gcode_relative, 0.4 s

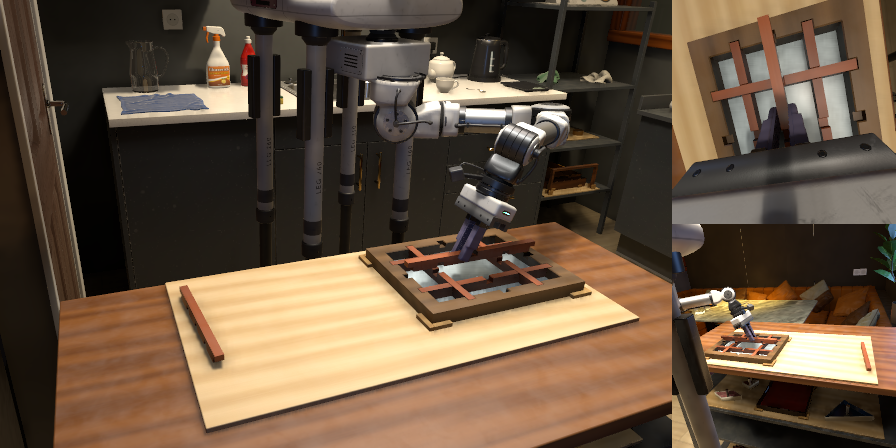R 632 -152 65, -9 -40 -91, -98 21 0, 13. Base. Camera 1288 -921 544, -74 53 -40, 57 82 3

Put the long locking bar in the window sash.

G91 G1 X0.3 Y-0.2 Z-19.0 A0.0 B0.0 C0.0 S0.2
